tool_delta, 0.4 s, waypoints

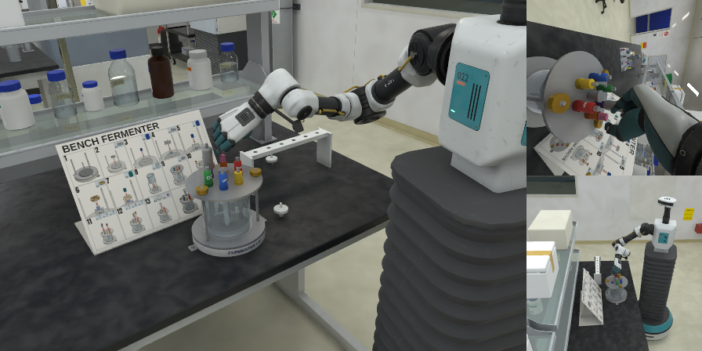R -121 474 1055, -54 76 38, -58 0 -82, 11, tips 15 29 125, 15 65 126, 7 43 73, -10 40 66, -21 39 59. Base. Camera 710, -2 46 89, 100 4 0

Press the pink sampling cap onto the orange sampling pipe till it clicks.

R495535504496499494499t500499499i500500500m500500500r500500500l500500499 B496514466
